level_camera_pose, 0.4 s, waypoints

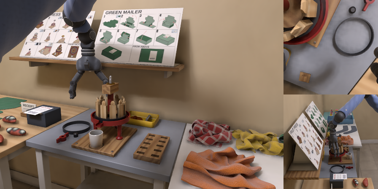R -234 217 865, 3 100 2, -100 3 -8, 143, tips 0 -82 177, 15 83 178, -15 83 179. Base. Camera 395, 1 24 97, 100 -3 0
R441554466503600502400503492143t500500500i500500500m500500500 B500500500

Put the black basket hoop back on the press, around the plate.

R423585464500600500405500468148t500496500i500501500m500501500
